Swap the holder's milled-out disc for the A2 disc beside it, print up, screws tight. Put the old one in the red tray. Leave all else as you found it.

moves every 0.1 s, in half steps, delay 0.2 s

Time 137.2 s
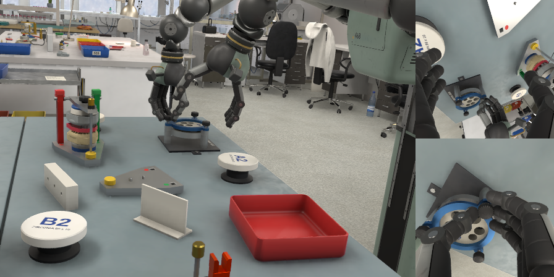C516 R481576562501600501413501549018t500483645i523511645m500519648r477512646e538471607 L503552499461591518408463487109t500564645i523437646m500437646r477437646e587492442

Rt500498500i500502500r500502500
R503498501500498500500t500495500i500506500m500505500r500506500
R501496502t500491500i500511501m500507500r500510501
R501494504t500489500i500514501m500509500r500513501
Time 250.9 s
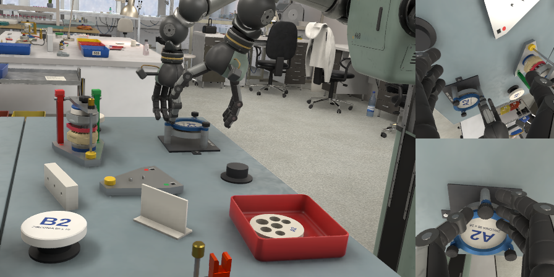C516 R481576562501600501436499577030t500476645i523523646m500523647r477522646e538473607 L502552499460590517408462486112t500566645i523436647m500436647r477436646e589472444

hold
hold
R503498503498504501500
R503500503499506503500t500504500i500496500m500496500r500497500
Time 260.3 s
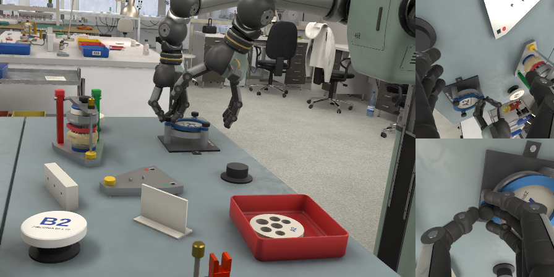C516 R480577562501600501594499535016t500484644i523508644m500518647r477508644e536485608 L502552499460590517408462486112t500566645i523436647m500436647r477436646e589472444

R504498505500614500500t500507497i500502500m500491497r500502500e500504489
R506500504501614502500i500502500r500502500e501506491
R506498504499614503500t500506497m500491497e502504493
R505498502498614501500e502506493
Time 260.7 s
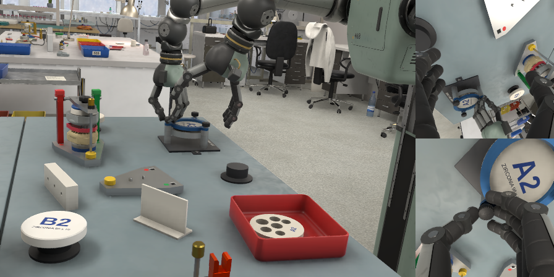C516 R481577562501600502587500451017t500484644i523511644m500518647r477510644e536485608 L502552499460590517408462486112t500566645i523436647m500436647r477436646e589472444

R503500503498612501500t500509497m500490497e502506493
R503498503500614500500t500510497i500499500r500499500e500506489
R503498503500614500500t500512495i500497499m500489496r500498499e502502489
R503498501498612501500t500512495m500488496e503504492
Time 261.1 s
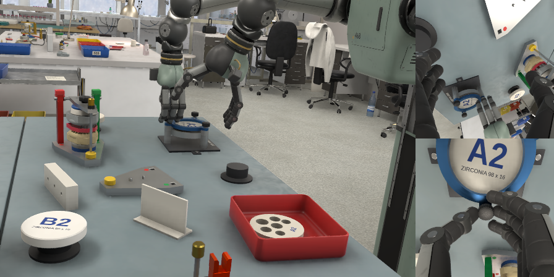C516 R481577562501600501520501402017t500484644i523511645m500518647r477511645e536485608 L502552499460590517408462486112t500566645i523436647m500436647r477436646e589472444

R503498501498612501500r500498500
R503498501498614501500t500511496e503510492
R501498502499614503500t500510497i500500501r500500501e504500494
R501498502501612502500t500509497i500501501m500489497e500496494
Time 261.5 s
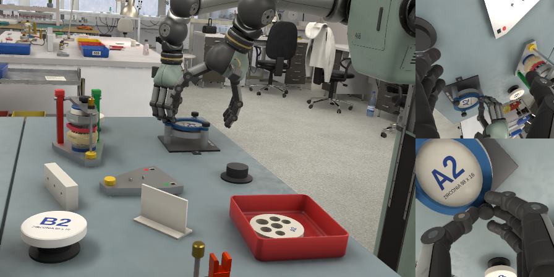C516 R481577562502600500439501421016t500484644i523509644m500518647r477509644e536486609 L502552499460590517408462486112t500566645i523436647m500436647r477436646e589472444

R501498502498616501500t500509497m500490497r500501500
R499498503498614501500t500508497i500502500m500492497r500502500
R500500504499606503500t500507498i500502501m500492498
R500500504501566502500t500506498i500502501r500502501
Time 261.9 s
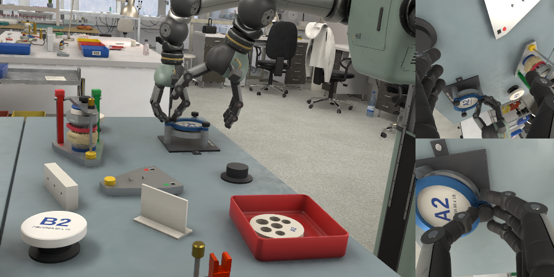C516 R481577562501600500400501494017t500483645i523510645m500517647r477509645e535488609 L502552499460590517408462486112t500566645i523436647m500436647r477436646e589472444

R500498504500524500500m500493498
Rt500507497
Ri500501500m500494498
R502500506t500505498m500495498
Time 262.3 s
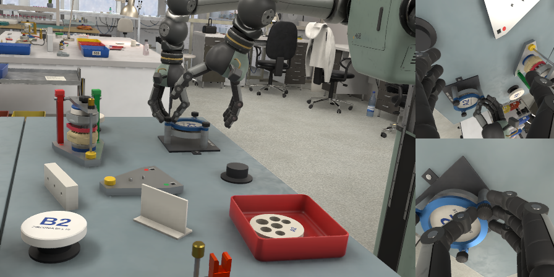C516 R481576562501600501403501524017t500482645i523512646m500517647r477511645e536489608 L502552499460590517408462486112t500566645i523436647m500436647r477436646e589472444

Rt500502500m500498500
R503498503500494500500t500500501m500501500
R503498503500486500500t500499500r500501500e503490490
R505498502500476500500i500501500m500501500r500502500
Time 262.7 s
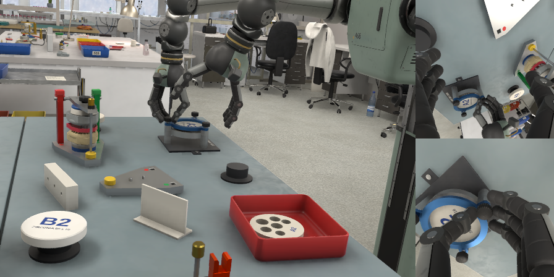C516 R481576562501600501403501523019t500481645i523512646m500517647r477512646e536489608 L502552499460590517408462486112t500566645i523436647m500436647r477436646e589472444

R503498503500454500500t500499500i500502500m500501500e502484493
R505498502500430500500t500497500i500504500m500503500r500504500
R505496502500406500500t500493499i500508500m500506499r500508500
R503496503500392500500t500494500i500508501m500504500r500508501
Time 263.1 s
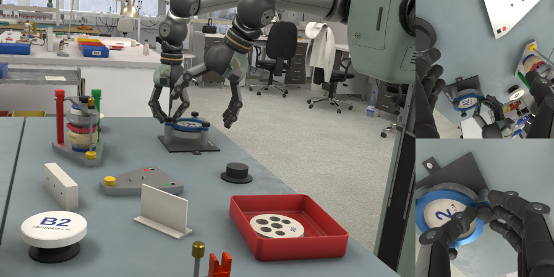C516 R481577562501600501401501489022t500480646i523514646m500519647r477514646e536485608 L502552499460590517408462486112t500566645i523436647m500436647r477436646e589472444

R503498503500390500500t500497500m500503500
R505498502499388498500r500504501
R503498503499386498500
R503498503500386500500i500501500
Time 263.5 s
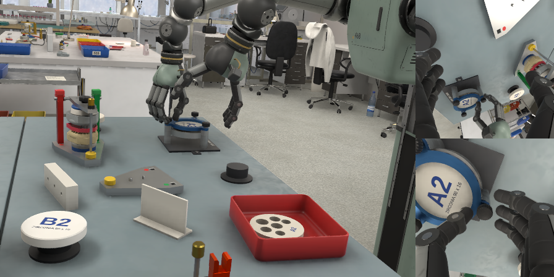C516 R481576562502600501440502420030t500475645i523521646m500523647r477521646e536481608 L502552499460590517408462486112t500566645i523436647m500436647r477436646e589472444

R503498503500386500500e502496495
R503498503500386500500i500501500e500512494
R503500503500386500500e500512494
R503500503500388500500e501510491
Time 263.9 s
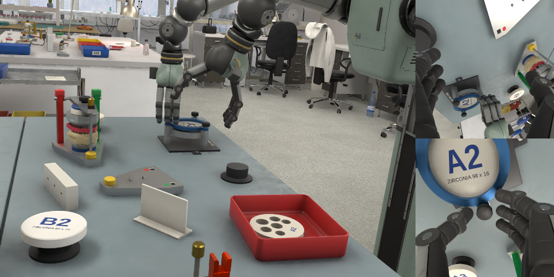C516 R481576562501600501523501403030t500475645i523522646m500523647r477522647e537478608 L502552499460590517408462486112t500566645i523436647m500436647r477436646e589472444

R503498503500386500500e501510491
R503498503500386500500e502504493
R503498503500386500500e502506493
R503498503500386500500e502504493
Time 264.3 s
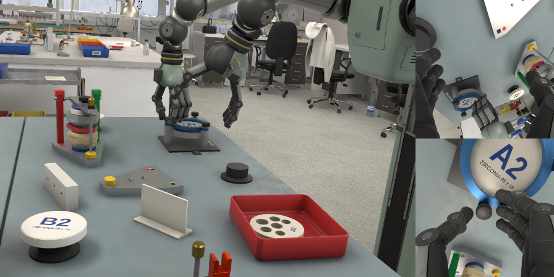C516 R481577562501600501588499453030t500475645i523523646m500523647r477522647e537478608 L502552499460590517408462486112t500566645i523436647m500436647r477436646e589472444

R503498503500388500500e500510494
R503498503500386500500
R503500503500386500500e502504493
R503498503500386500500e502506493
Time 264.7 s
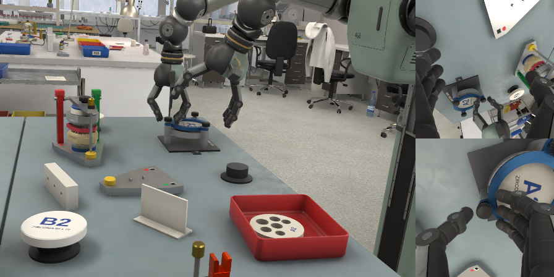C516 R481577562501600501594499535030t500475645i523523646m500523647r477522647e537478608 L502552499460590517408462486112t500566645i523436647m500436647r477436646e589472444

R503498503500386500500e500506496
R503498503500386500500e502502493
R503498503500386500500e502502493
R503498503500386500500e502504493
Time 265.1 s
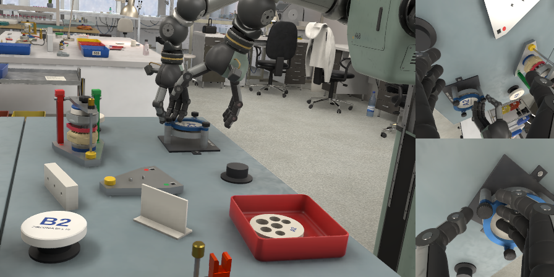C516 R481576562501600501535499594030t500475645i523523646m500523647r477522647e537478608 L502552499460590517408462486112t500566645i523436647m500436647r477436646e589472444

R503498503500386500500e502502493
R503498503500386500500
R503496501500386500500
R505498502500396500500
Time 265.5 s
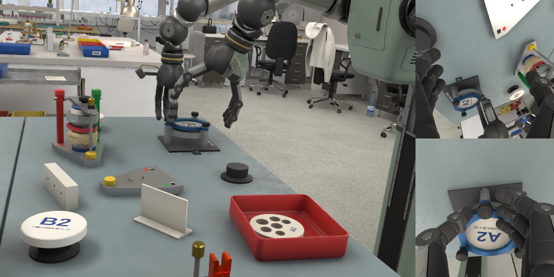C516 R481577562501600501451499587030t500475645i523523646m500523647r477522647e537476608 L502552499460590517408462486112t500566645i523436647m500436647r477436646e589472444

R503498503500434500500
R503498503498478501500
hold
hold
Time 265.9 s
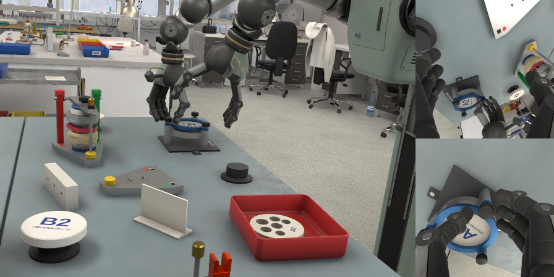C516 R481576562501600501415500552030t500475645i523523646m500523647r477522647e538472607 L502552499460590517408462486112t500566645i523436647m500436647r477436646e589472444

R501498504500504500500t500503500i500499500m500497500r500498500
R501500504500506500500t500506500i500495500m500494500r500495500
R501500504500512500500
R500498504500522500500t500506500i500495500m500494500r500495500
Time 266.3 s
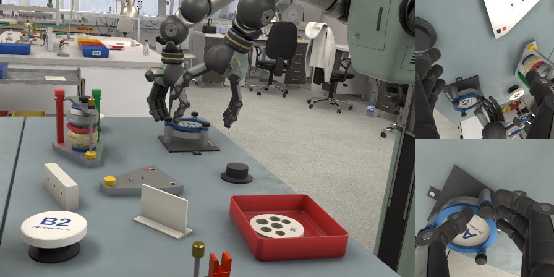C516 R481577562501600501416500554026t500477645i523522646m500521647r477521647e538472607 L502552499460590517408462486112t500566645i523436647m500436647r477436646e589472444

R501498504500546500500t500505499i500495500m500498499r500495500
R503500503500570500500i500499500m500497499r500499500e493534498
R501500504500592500500t500510496i500497498m500494497r500497498e490548502
R501500504500606500500t500516493i500494497m500490496r500494497
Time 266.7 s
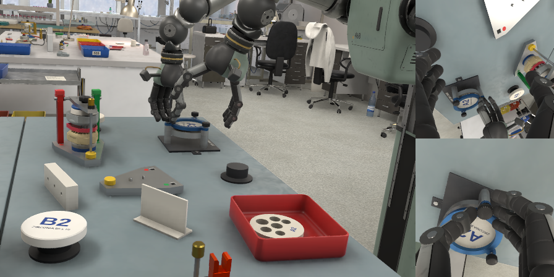C516 R481577562501600501439500579019t500482645i523516647m500518647r477516647e537475608 L502552499460590517408462486112t500566645i523436647m500436647r477436646e589472444

R502498506500614500500
R502498506501614502500m500489497
R503498507501612502500m500488496
R503498507500612500500t500515494i500498500m500487496r500497500
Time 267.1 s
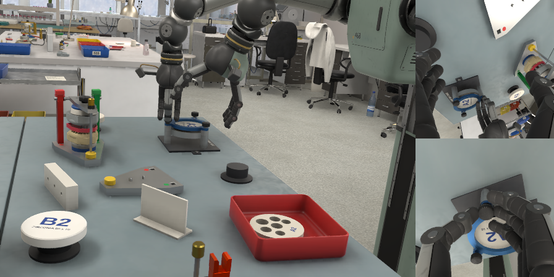C516 R481577561501600501517499599016t500484644i523511644m500518647r477510644e536483609 L502552499460590517408462486112t500566645i523436647m500436647r477436646e589472444

R503498507498616501500r500498500e505516490
R505498507501616502500t500514494e501506491
R505498507501614502500t500513495m500488496e503502490
R507498506498614501500t500511495i500501500r500501500e503506490
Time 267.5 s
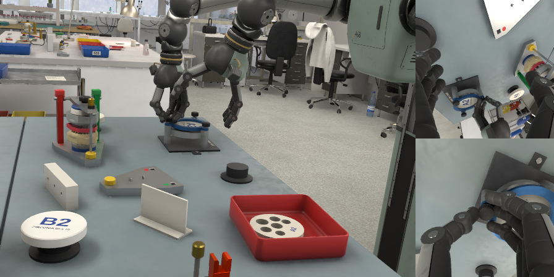C516 R480577562501600501585499552016t500485644i523509644m500518647r477508644e536485608 L502552499460590517408462486112t500566645i523436647m500436647r477436646e589471444

R506498504498614501500t500510496i500502501m500489497r500502501e502506493
R506498504498614501500e503504492
R506498504500614500500t500509497m500490497e502504489
R505498502500612500500r500501500e501502487
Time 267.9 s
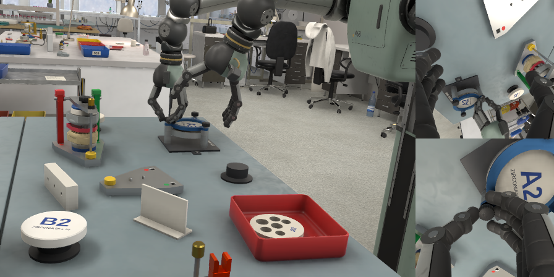C516 R480577562501600501595500469016t500484644i523510644m500518647r477510644e536486609 L502552499461590517408463486112t500566645i523436647m500436647r477436646e589472444

R505498502501614502500t500508497i500501500r500501500e502504489
R505498502499614503500e505504492
R503498503498614501500t500507497i500501500r500501500e505506490
R503498501498616501500e501504491
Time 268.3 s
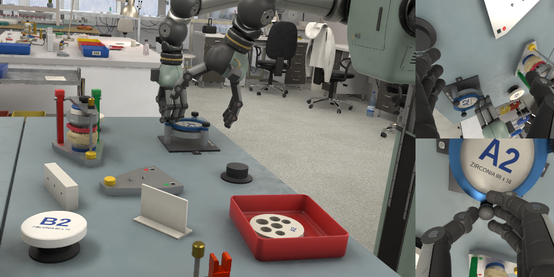C516 R481577562501600502540501408017t500484645i523511645m500518647r477510645e536485608 L502552499460590517408463486112t500566645i523436647m500436647r477436646e589471444

R503498501498614501500t500508497e503506492
R503498501498614501500t500510497i500499500m500489497r500499500e503504492
R503498503500614500500t500511496e502506489
R501498504501614502500t500512496e502508489
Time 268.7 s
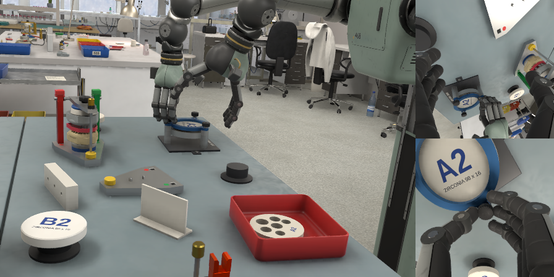C516 R481577562501600501456501410017t500483645i523512645m500518647r477511645e536486608 L502552499460590517408462486112t500566645i523436647m500436647r477436646e589472444

R501498502499614503500t500511496e502504495
R501498502498612501500t500510496m500490497e502502493
R500498504498616501500t500509496i500501500r500501500
R500498504499608503500t500508497m500491497
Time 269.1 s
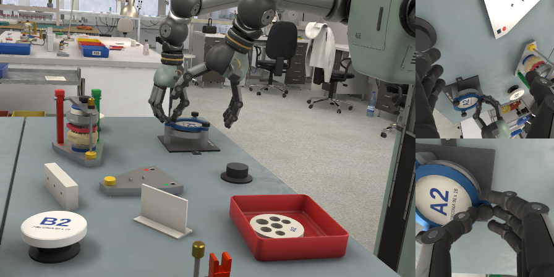C516 R481577562501600501403502474017t500484645i523511645m500518647r477510645e536486608 L502552499460590517408462486112t500566645i523436647m500436647r477436646e589472444

R500498504501568502500
hold
R500498504500504500500t500510496
Rt500511496
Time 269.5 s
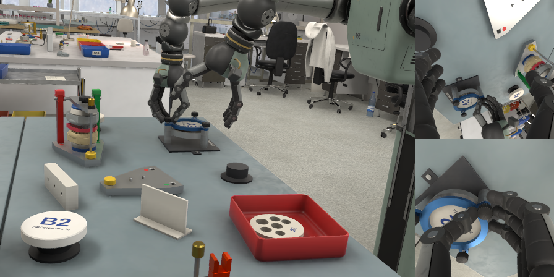C516 R481577562501600501403501525017t500483645i523512645m500517647r477511645e536488608 L502552499460590517408462486112t500566645i523436647m500436647r477436646e589472444

Ri500499500r500499500
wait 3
Rt500510496
Rt500506498m500495499
R501498504499496503500t500501500m500499500
R501498504498490501500t500499500i500501500m500501500r500501500
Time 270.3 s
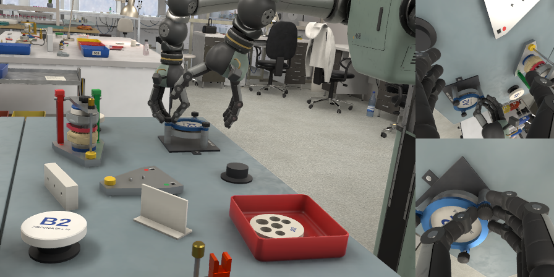C516 R481577562502600501403501526017t500483645i523511645m500517647r477510645e536489607 L502552499460590517408462486112t500566645i523436647m500436647r477436646e589472444

R501498504500484500500
R503498503500468500500t500499500i500502500m500501500r500502500
R505498502500444500500i500502500m500502500r500502500
R504498505500420500500t500496499i500505500m500505499r500505500e505482492
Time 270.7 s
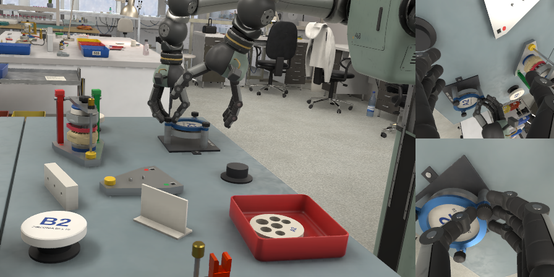C516 R481577561501600500401501513020t500481645i523512645m500518647r477511645e536488608 L502552499460590517408462486112t500566645i523436647m500436647r477436646e589472444

R503496503500400500500t500494499i500508501r500509501
R505496502500390500500t500494500i500508502m500503500r500509502
R505498502500384500500t500497500i500506501
R503498503500384500500i500504501r500504501
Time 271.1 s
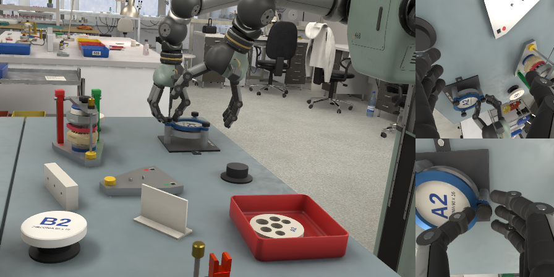C516 R481577562501600501416502446029t500476645i523518645m500522646r477518645e536483608 L502552499460590517408462486112t500566645i523436647m500436647r477436646e589472444

R505498502500388500500
R505498502500386500500
R503498503500386500500r500501500e504498488
R503498503499386498500e501510491
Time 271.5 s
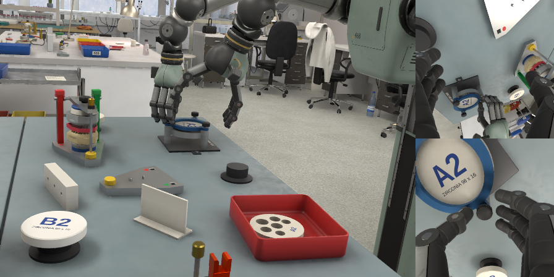C516 R481577562501600501487501401030t500475645i523522646m500523647r477522646e537478608 L502552499460590517408462486112t500566645i523436647m500436647r477436646e589472444

R503500503499386498500e502506493
R503500503500386500500e502504493
R503498503500384500500e501510491
R503498503500386500500e500510494
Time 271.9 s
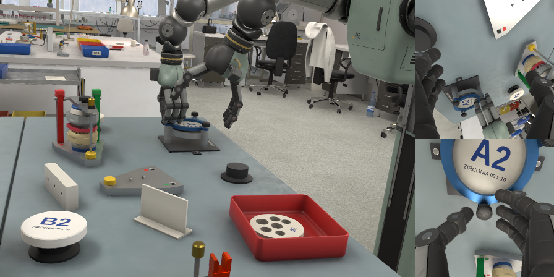C516 R481577562502600501567500426030t500475645i523522646m500523647r477523647e537478608 L502552499460590517408463486112t500566645i523436647m500436647r477436646e589472444

R503498503500386500500e502504493
R503498503500386500500e502502493
R503498503500384500500e502504493
R503498503500386500500e500506496
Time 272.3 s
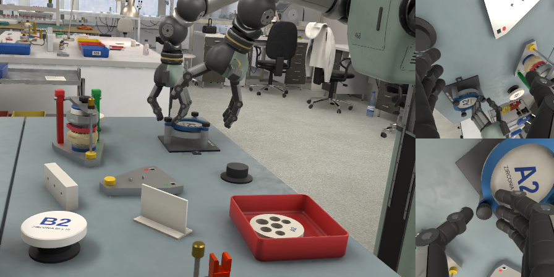C516 R481577562501600501599499513030t500475645i523522646m500523647r477523647e537478608 L502552499460590517408462486112t500566645i523436647m500436647r477436646e589472444

R503498503500384500500e500506496
R503498501500386500500e502504493
R503498503500384500500e502504493
R503498503500384500500e500506496
